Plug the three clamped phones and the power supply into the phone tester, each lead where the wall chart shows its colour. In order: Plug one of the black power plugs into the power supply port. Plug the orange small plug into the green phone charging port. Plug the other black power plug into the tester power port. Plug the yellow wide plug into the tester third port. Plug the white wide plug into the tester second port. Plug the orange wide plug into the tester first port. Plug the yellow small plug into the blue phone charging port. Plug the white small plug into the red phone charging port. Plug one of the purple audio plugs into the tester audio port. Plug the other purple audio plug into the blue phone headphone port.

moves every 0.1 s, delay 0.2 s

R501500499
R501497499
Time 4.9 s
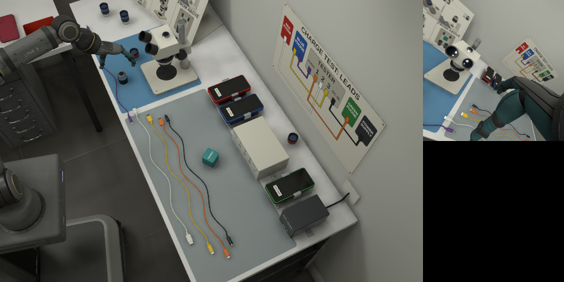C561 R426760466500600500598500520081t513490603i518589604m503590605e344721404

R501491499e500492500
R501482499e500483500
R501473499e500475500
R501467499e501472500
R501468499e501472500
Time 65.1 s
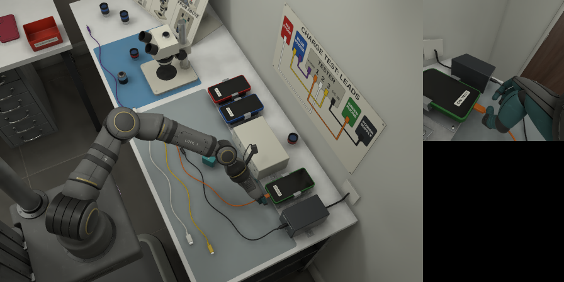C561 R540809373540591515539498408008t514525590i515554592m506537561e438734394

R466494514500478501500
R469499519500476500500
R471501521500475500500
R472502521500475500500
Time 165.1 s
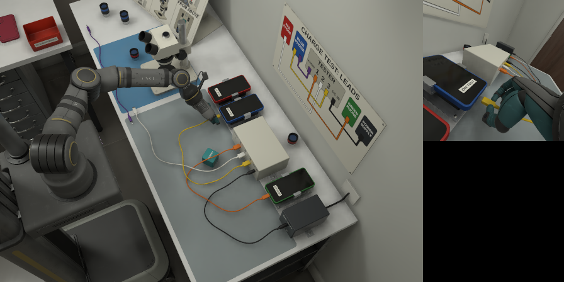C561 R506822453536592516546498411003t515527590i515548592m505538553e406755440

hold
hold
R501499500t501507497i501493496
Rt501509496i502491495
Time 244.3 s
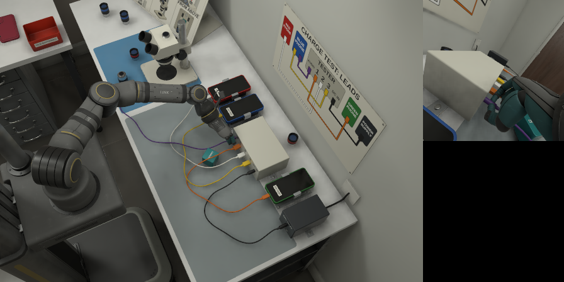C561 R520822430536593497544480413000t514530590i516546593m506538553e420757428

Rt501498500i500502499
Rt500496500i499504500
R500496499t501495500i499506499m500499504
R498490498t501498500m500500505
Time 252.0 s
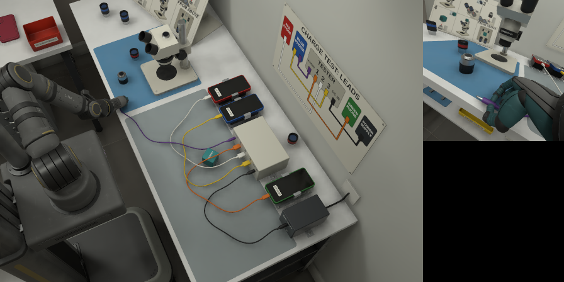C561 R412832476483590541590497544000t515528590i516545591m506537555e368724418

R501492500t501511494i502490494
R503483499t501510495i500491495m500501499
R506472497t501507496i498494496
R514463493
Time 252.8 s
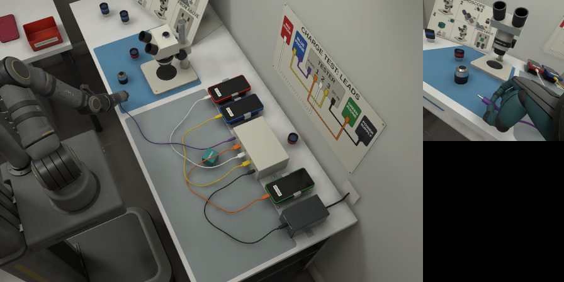C561 R417819473483590541590497544000t515529590i516545592m506538553e375709414

R544474477497516504500t501508496i501493496
R539486480497521505500t500507497i501494497
R536494482497523506500
R533498483498524507500
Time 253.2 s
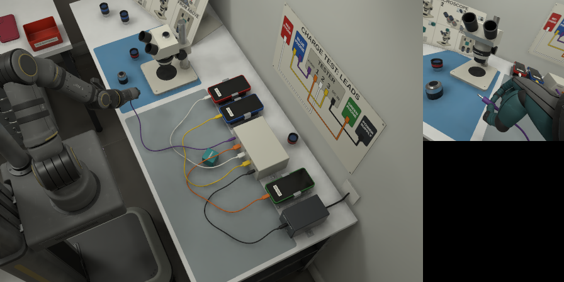C561 R431807466485590541594501533000t515529590i516545592m506538553e384699409

R532500484498524507500t501507497
R532501484499524507500
R532501484499523507500
R532501484500523507500
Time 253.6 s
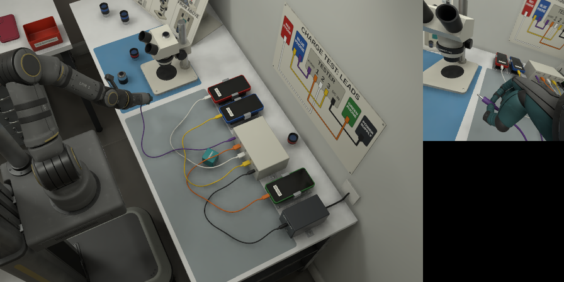C561 R442807460489590542599509506000t515529590i516545592m506538553e386699410

R531501484501524507500
R531501484501524507500
R531501484502524507500
R532501483502524507500
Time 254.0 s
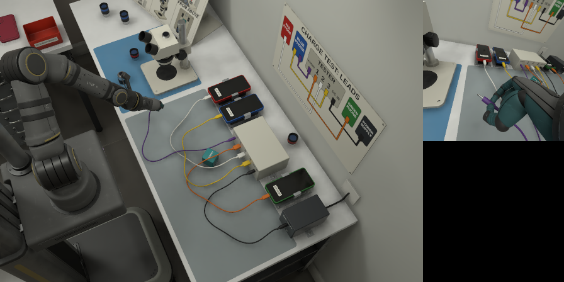C561 R452807455493589545596517480000t515529590i516545592m506538553e389700412

R531501483502524507500
R531501484503523506500
R531501484504523506500
R531502484504523505500e519505507
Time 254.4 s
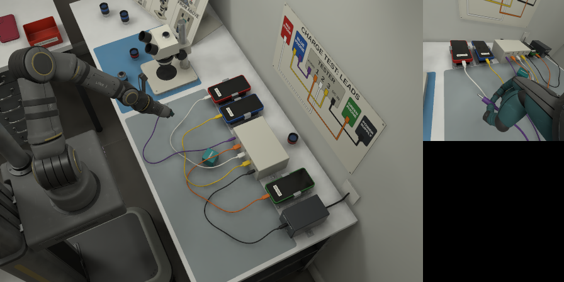C561 R462808450499588548586525455000t515529590i516545592m506538553e393702415

R531501483504524505500e519506507
R531501483505524505500e518507507
R531501484505524505500e517508507
R531503484506523504500t501507496i502493496e519510508
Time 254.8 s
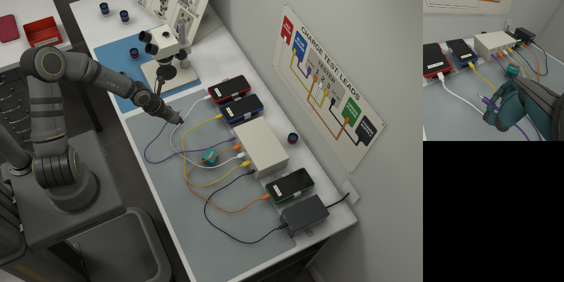C561 R473808445507586551569533436000t515529590i516545592m506538553e399704417

R532505486506523504500i501494496
R532512490505520503500i501493496
R533521495504516502500
R530527500503511501500t501509495i502492495
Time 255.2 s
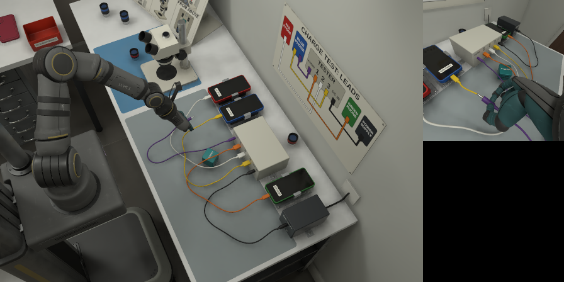C561 R483809440517583554549540422000t516529590i516545592m506538553e406708420

R525528504t501510495i502490494
R518524505t501512494i501489493
R512518504t501513492i500488491
R508511502t501512493i502489493
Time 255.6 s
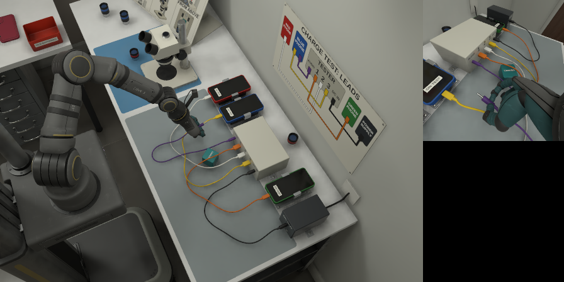C561 R492817440522581554538543418000t515529590i517545592m506538553e414716424

R504505501t501508496i502493496
Rt501507497i501494497
hold
hold
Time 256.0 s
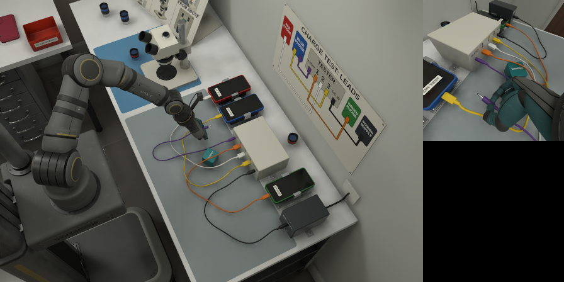C561 R495821441523581554538543418000t516529590i518545592m506538553e416719424

hold
hold
hold
hold
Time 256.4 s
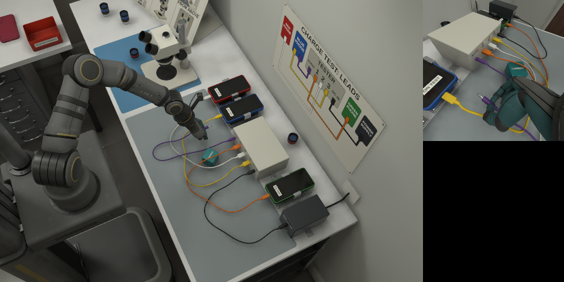C561 R495821441523581554538543418000t516529590i516545592m506538553e416719424

hold
R503500500500499502500
R506500501500498503500
R512500504499496505500
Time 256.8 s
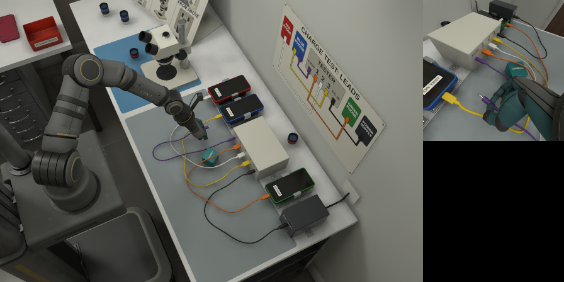C561 R495821441523581554538543418000t516529590i516545592m506538553e416719424

R516501506498494506500
R519501507497493507500
R520501507497493507500
R520501507497494506500
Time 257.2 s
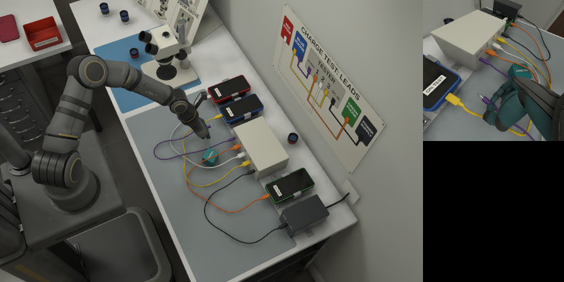C561 R498822443516583554540544420000t516529590i516545592m506538553e422721423

R518500507498496504500
R514500506
R510500504
hold
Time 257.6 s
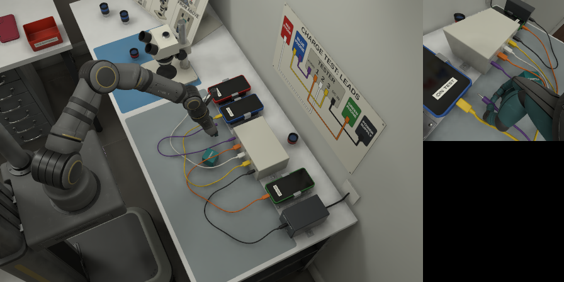C561 R504822445507585552542545421000t516529590i516545592m506538553e428725423

hold
hold
hold
hold
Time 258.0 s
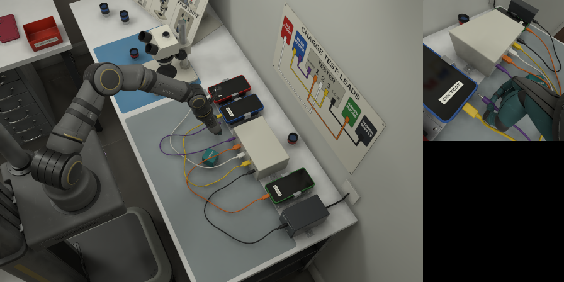C561 R506822446506586551542545421000t516529590i516545592m506538553e429726422

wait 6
R500499500
R501499501
R502499501
R503498500
R503499500
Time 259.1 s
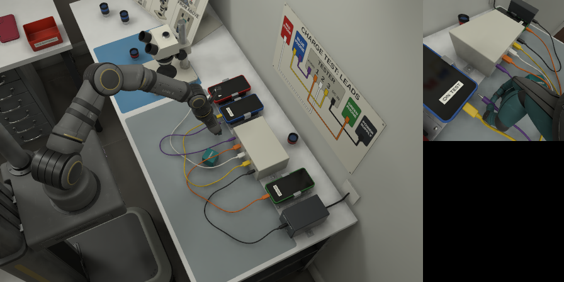C561 R506822446506585552542545421000t516529590i516545592m506538553e429726423

R503500500
R503500501
R503499501
hold
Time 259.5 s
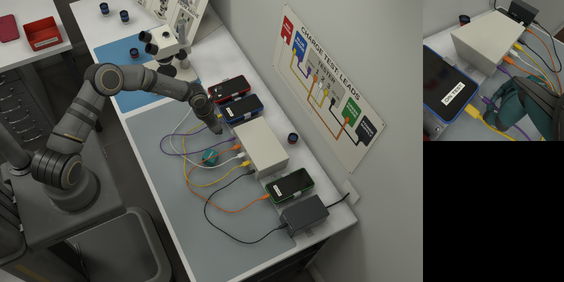C561 R507822447506585551542545421000t516529590i516545592m506538553e429726422

R502499500
R502500500
hold
hold
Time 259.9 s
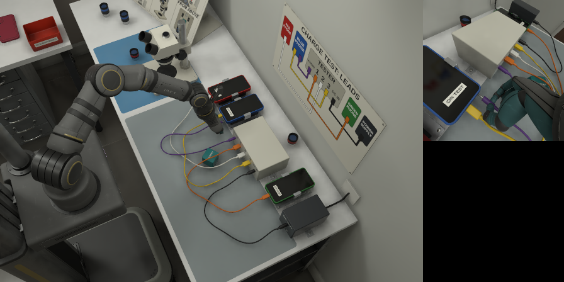C561 R507822447506585551542545421000t516529590i516545592m506538553e429727422

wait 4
Rt500511494i502490494
Rt501514491i503487491
R501499500
R501499501t501515491i503486490
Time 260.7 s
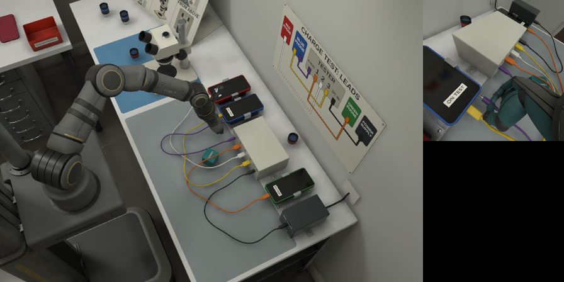C561 R508822447507585552542545421000t515529590i516545592m506538553e430727422

R502500501
R502500500500501501500
R503500500t502518489i504483488
R503499499t503521486i505481485
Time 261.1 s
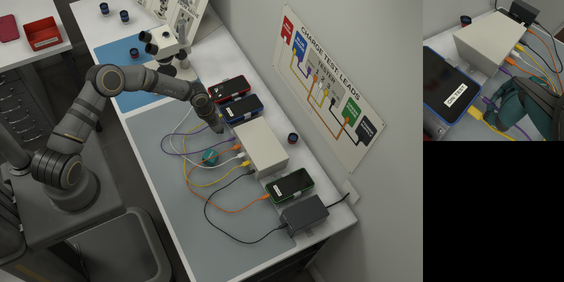C561 R508822447506585551542545421000t515529590i516545592m506538553e430727422

R503498500t503523483i505479482
R503498501t504525481i506477479
Rt505527478i507475476
R503500501t505528476i507474474
